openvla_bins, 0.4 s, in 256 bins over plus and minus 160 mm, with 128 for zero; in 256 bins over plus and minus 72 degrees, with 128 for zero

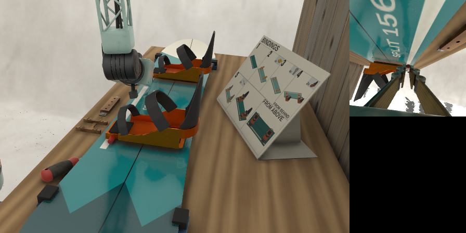R -112 -144 1219, 10 -1 99, -99 -12 10, 12. Base. Camera 483, 7 -89 -46

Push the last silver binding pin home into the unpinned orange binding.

129 137 138 128 128 128 0 128 128 128
